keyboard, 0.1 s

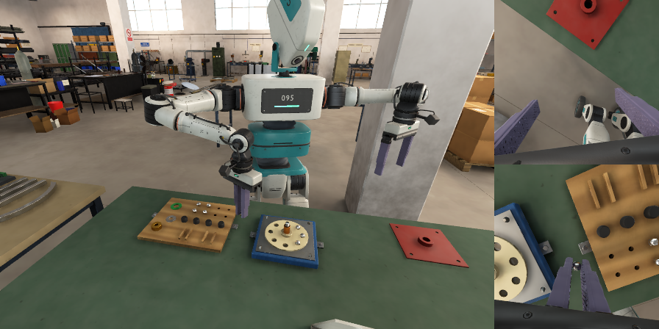R -15 493 652, 0 100 1, -74 -1 67, 15. L 520 372 764, 1 100 0, -85 1 -52, 128. Base. Camera 539, 0 43 90, 100 -1 0

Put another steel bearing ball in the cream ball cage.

R> d18 r1 s16 x2
